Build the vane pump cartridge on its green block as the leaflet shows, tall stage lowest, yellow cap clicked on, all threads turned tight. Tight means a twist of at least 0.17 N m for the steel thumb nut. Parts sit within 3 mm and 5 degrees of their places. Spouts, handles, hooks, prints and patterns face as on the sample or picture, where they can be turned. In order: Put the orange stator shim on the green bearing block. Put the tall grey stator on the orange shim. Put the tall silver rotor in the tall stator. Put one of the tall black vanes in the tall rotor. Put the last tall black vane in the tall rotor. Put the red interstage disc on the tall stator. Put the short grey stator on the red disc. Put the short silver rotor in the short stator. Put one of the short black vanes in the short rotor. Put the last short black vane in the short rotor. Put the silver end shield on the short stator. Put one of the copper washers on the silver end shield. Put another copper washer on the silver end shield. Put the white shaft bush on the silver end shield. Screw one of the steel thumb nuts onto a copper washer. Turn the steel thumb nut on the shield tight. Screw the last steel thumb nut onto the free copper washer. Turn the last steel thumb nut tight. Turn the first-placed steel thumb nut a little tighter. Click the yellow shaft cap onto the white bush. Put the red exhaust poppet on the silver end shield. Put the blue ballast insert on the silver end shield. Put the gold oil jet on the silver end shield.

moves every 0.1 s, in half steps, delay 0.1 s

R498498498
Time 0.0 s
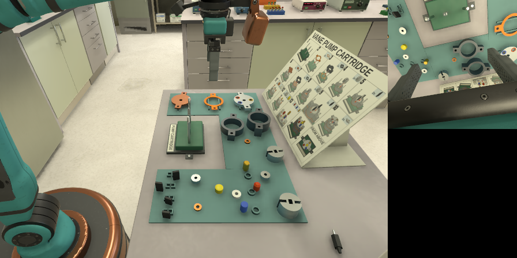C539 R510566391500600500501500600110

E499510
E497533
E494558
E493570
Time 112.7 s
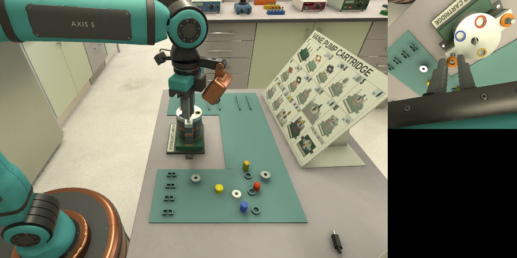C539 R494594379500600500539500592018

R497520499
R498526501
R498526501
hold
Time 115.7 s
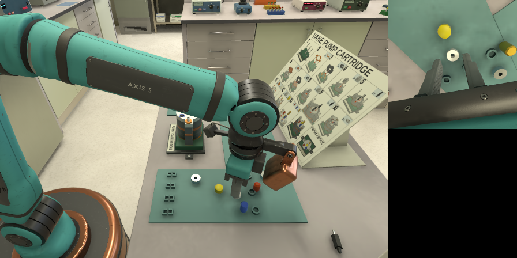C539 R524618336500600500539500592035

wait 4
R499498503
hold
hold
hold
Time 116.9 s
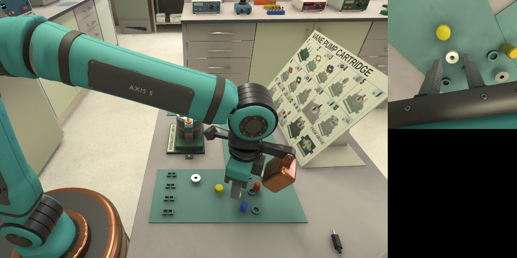C539 R524621336500600500539500592035

R498524501
hold
R498504501
hold
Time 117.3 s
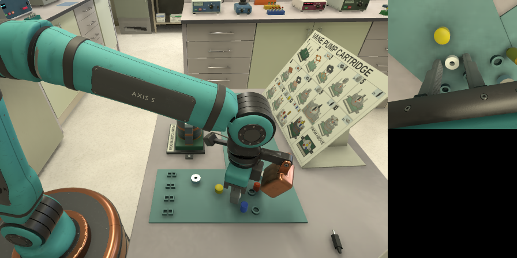C539 R524625336500600500539500592035

R498498501499500498482
hold
hold
R498498501500500500500
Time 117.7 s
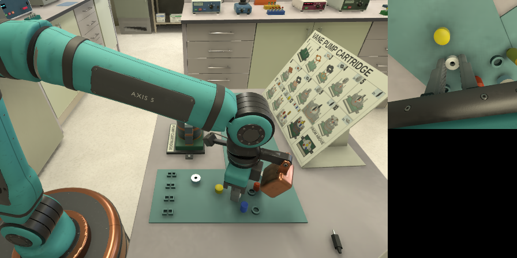C539 R524625336500600500539500592021

hold
R500498500500500500493
hold
R498496501500500500504
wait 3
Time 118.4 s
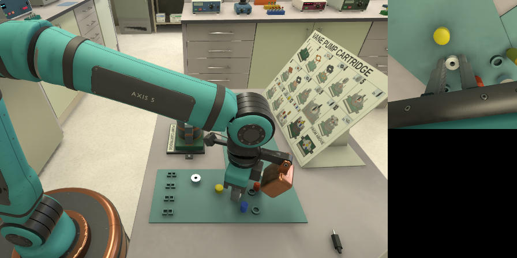C539 R524625336500600500539500592021

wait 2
R497478499
R496458502500498500500
R491434515500492500500
R481424532500484500500
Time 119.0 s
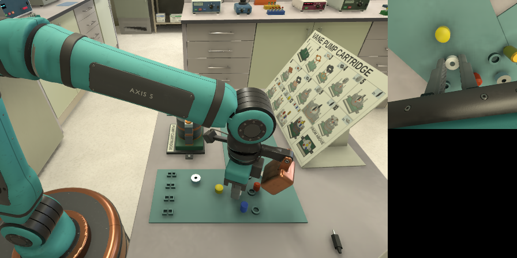C539 R524621336500600500538500592021

R468424559500472500500
R455430579500462500500
R446436592500456500500
R443440596500452500500
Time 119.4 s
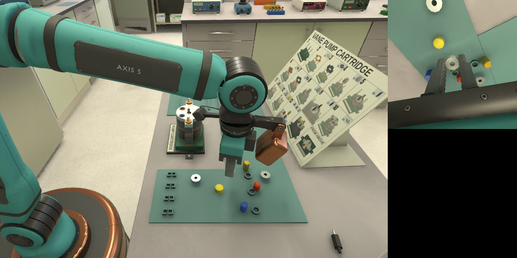C539 R519610346500600500523500597021

R442442597502452500500
R443442598502452500500
R442442598502452502500
R443442598500452502500
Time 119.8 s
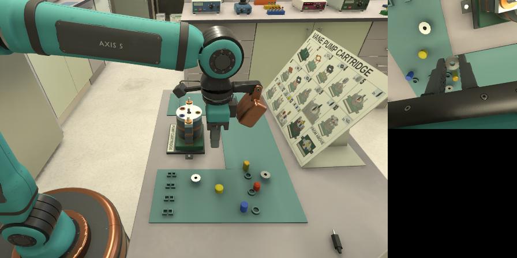C539 R510601362500600500496500600021

R443444598500452500500
R443448599502452500500
R442456600502452500500
R445468597502454501500
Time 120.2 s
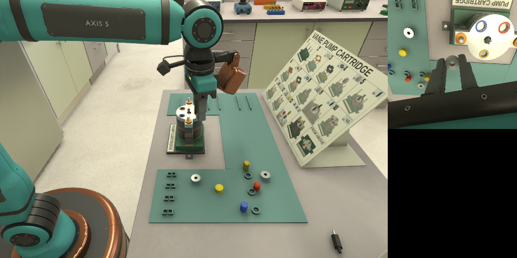C539 R501592378500600499469501595021

R456494575502464501500
R470516548502478501500
R486524524
hold
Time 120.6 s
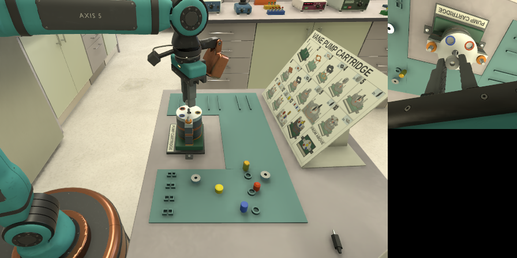C539 R494591390500600500452500587021

R496504503500498500500
hold
hold
hold
hold
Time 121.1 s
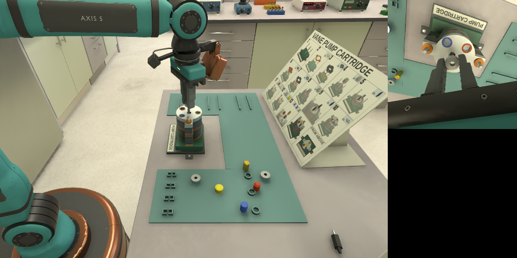C539 R494593391500600500450500587021

hold
R498498496
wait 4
R498504499
R498510499
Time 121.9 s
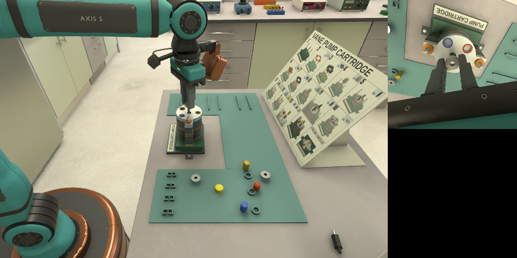C539 R494593390500600500450500587021

R498514499
R498516499
R498516499
R498518499
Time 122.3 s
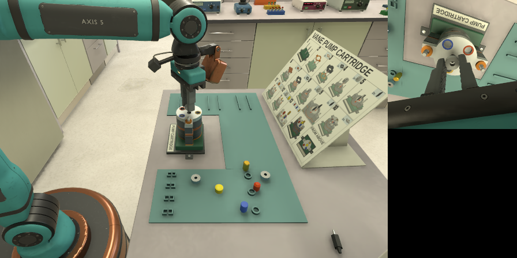C539 R494595390500600500450500587021

R498520499
R498520499
R498514499
hold
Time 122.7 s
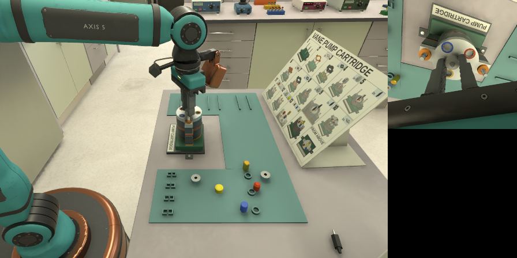C539 R494599390500600500450500587021

hold
hold
R498498499500500500510
hold
hold
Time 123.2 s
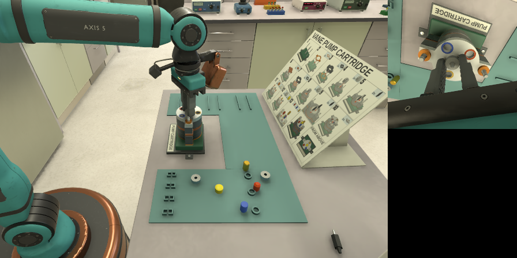C539 R494599390500600500450500587031

hold
R498494499
R498478499
R499460495500498500507
R501446470500490500500
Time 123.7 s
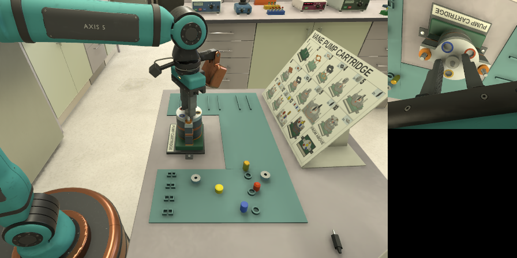C539 R494598390500600500450500587031

R504444440500480500500
R508462407500470500500
R510488383500462500500
R511518376500456500500
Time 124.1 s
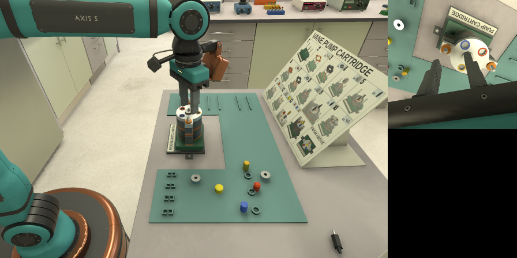C539 R495590380500600500441500580038

R512540377500454500500
R510562386500452500500
R509580395499452499500
R506592405499456498500
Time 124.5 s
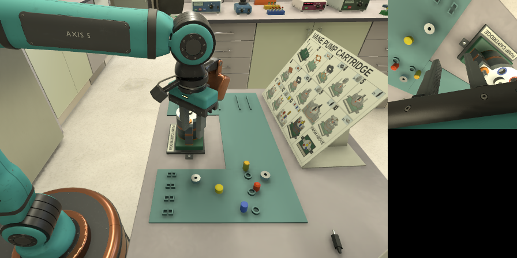C539 R498597361500600501422499562038

R506596418499460498500
R504586443499472498500
R502570467500484500500
R499544485
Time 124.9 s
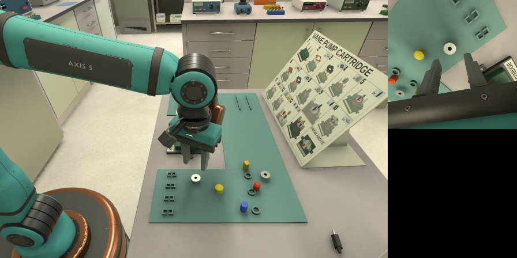C539 R499613348500600501411500545038

hold
hold
hold
hold
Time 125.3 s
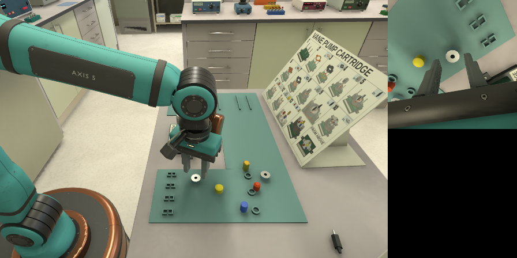C539 R499617347500600501410499543038

hold
hold
R498498501
R499498503
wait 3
R497512499
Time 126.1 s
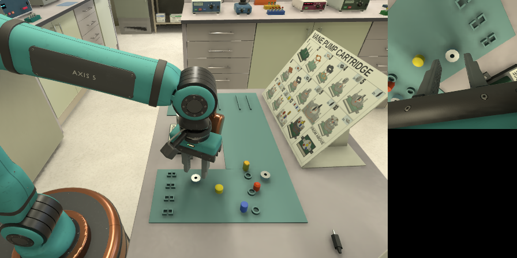C539 R499617347500600501410499543038

R497528499
R498540501
R498540501499498498500
R498528501
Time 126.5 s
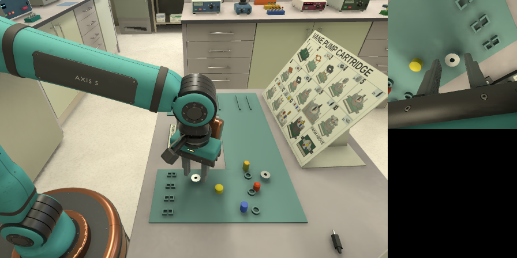C539 R499621347500600501410499543038

hold
R498504501500500500500
hold
R500498500500500500480
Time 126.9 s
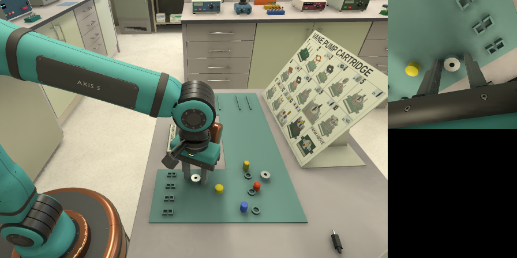C539 R499624348500600500410500543038

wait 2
R497498499
hold
R497498499500500500493
R498498501
hold
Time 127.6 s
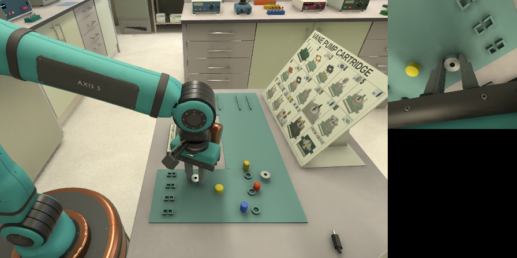C539 R499625347500600500410500543023

hold
R498480501
R498460501
R497436508500496500500
R497420521500490500500
R494410545500478500500
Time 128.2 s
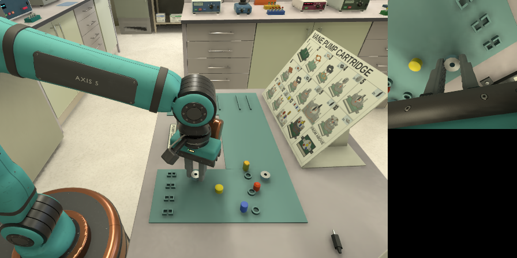C539 R499620348500600500409500542023

R492406565500468500500
R492404581500460500500
R491406588500456500500
R491412592500454500500
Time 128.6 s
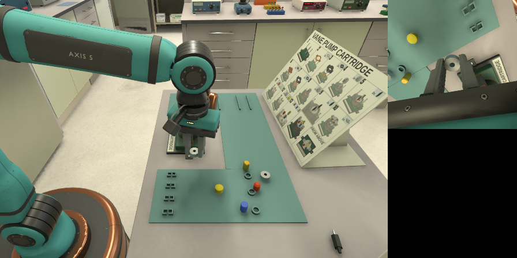C539 R498605357500600500404500528023

R491420596500454500500
R490434603500454500500
R489450609502454502500
R489468618502454500500
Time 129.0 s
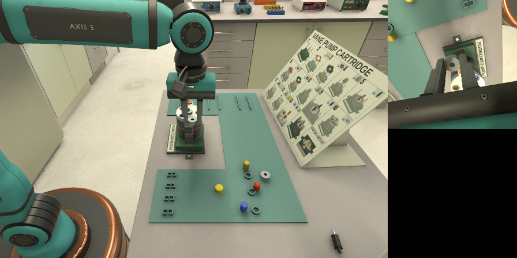C539 R497592372500600499400500502023

R489482624502454500500
R488492625502456500500
R489500620502458500500
R490514590502468500500
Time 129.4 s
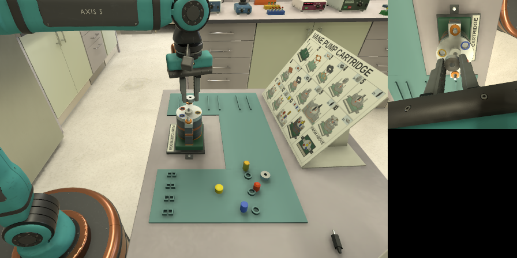C539 R495588392500600500403500476023

R493526556500480500500
R496526524
hold
R497504501
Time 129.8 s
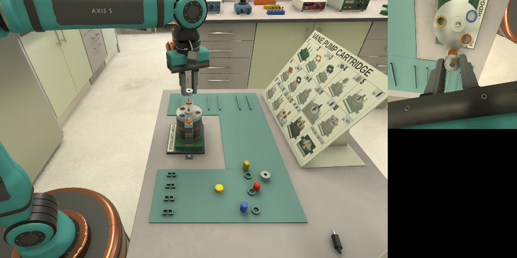C539 R494591404500600500407500463023

hold
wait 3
R500498496
hold
hold
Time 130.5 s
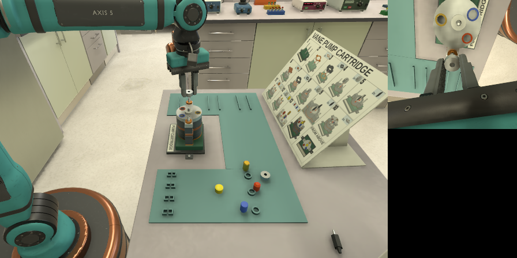C539 R494592404500600500407500462023

hold
hold
R496502498
R496508500502500501500
R496512500
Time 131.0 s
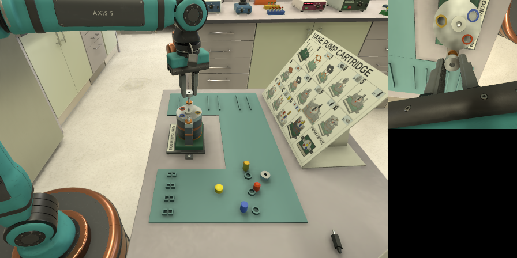C539 R494592404500600500407500462023

R498514499
R498516499
R498518499
R498512499
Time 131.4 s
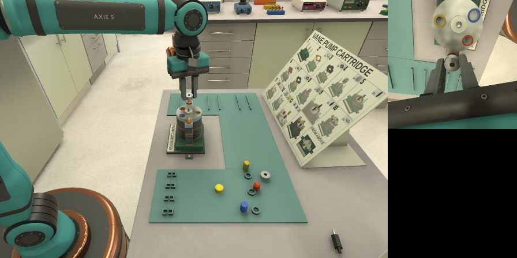C539 R494595404500600500407500462023

hold
R498502499500500500504
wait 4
R499502497500546500500
R499502497500592500500
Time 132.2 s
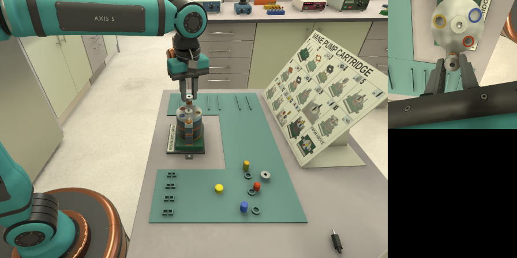C539 R494596404500600500407500463023

R499502497500628500500
R498502498500640500500
R498502498500644500500
R498502498500646500500
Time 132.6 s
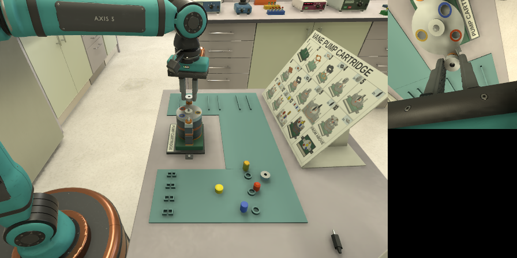C539 R494596404500600500404500530023

R497502499500646500500
R497502499500648500500
R497502497500648500500
R497502498500648500500
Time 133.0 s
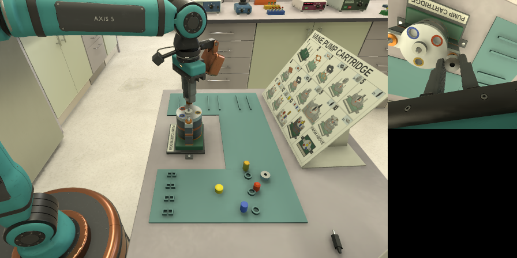C539 R494596404500600500457500590023

R496502499500646500500
R498502500500646500500
R498502498500648500500
R498502499500648500500
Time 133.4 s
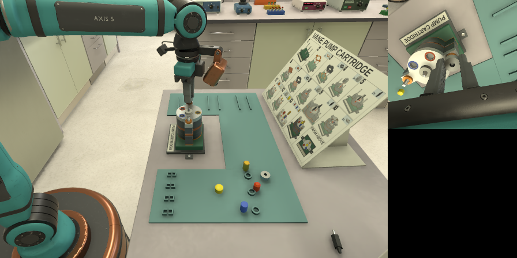C539 R494596404500600500537500593023

R497502499500648500500
R497502500500646500500
R497502500500646500500
R498502499500648500500
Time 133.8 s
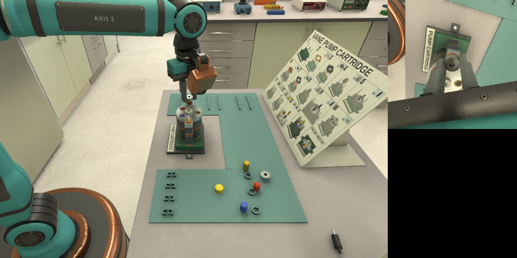C539 R494596404500600500593500536023

R498502499500648500500
R498502500500648500500
R498502500500646500500
R497502499500640500510
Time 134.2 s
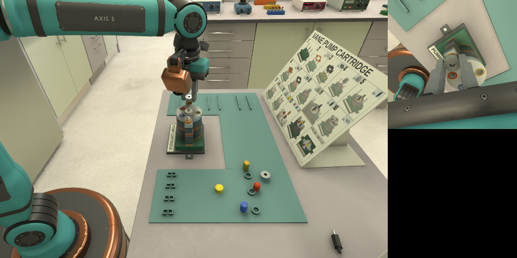C539 R494596404500600500590500456023

R497502499500602500500
hold
R498498499
hold
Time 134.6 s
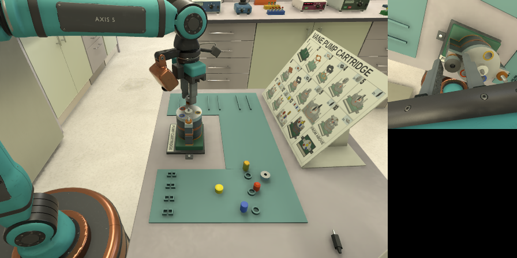C539 R494597404500600499554500416033

R498496499500502500500
hold
hold
R498498499
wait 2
R498498499500454500500
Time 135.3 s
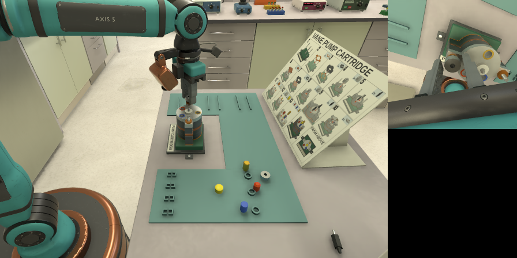C539 R494597404500600499553500415033

R498498499500408500500
R498498499500372500500
R499498499501360499500
R498498497502356499500
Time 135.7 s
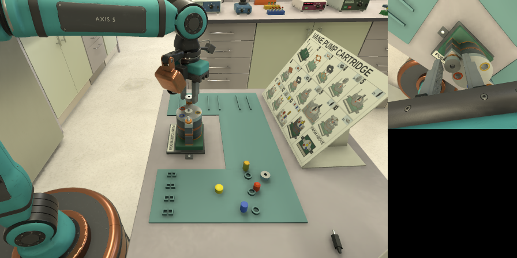C539 R494597404500600499587500450033

R497496497500356500500
R498496498500356500500
R498498500500354500500
R498498500500354500500
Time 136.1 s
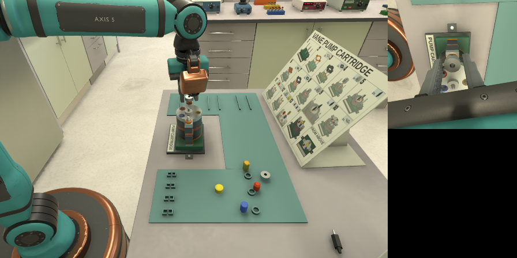C539 R494597404500600500596500529033

R498498499501354498500
R498498499501354498500
R499498499501354499500
R499498498500354500500
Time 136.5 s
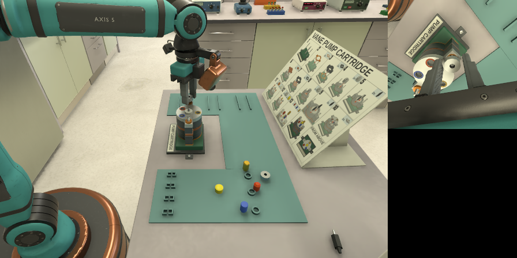C539 R494597404500600500543500590033

R497496499500356500500
R498496498500356500500
R498498498500354500500
R498498499500354500500
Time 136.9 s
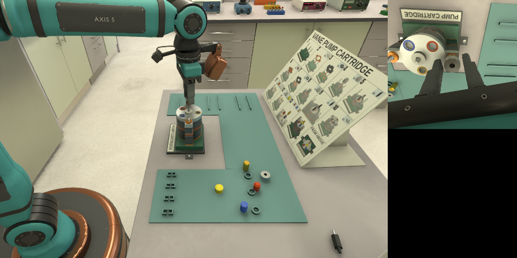C539 R494597404500600500464500593033

R498498499500354500500
R498498499502354501500
R497498497501354502500
R497498499500356500500
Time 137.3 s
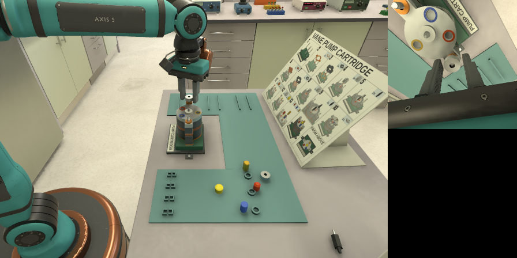C539 R494597404500600500407500537033

R498496499500356500500
R498496498500354500500
R498498498500354500500
R498498499500354500500
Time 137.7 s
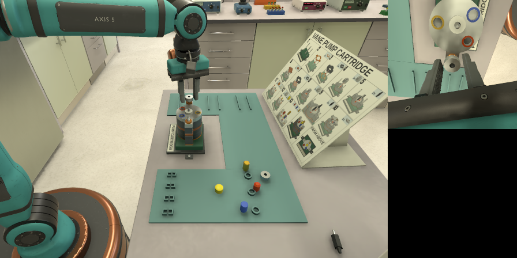C539 R494597404500600500410500457033

R498498499500354500500
R499498499500354500500
R499498498500362500500
R497498499500400500500
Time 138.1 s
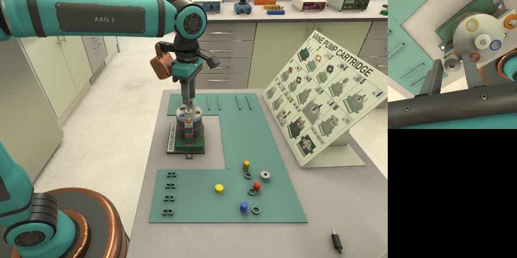C539 R494597404500600500470500404033

hold
hold
R498496498500494500485
hold
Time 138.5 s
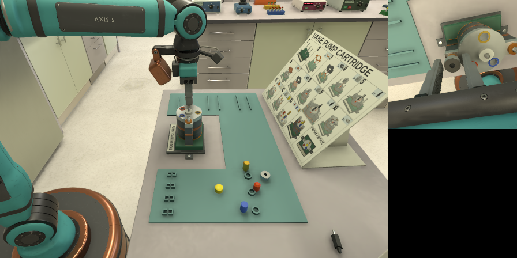C539 R494597404500600500504500400033

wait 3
R498498498500500500493
hold
hold
R498498498500546500504
R498498498500592500500
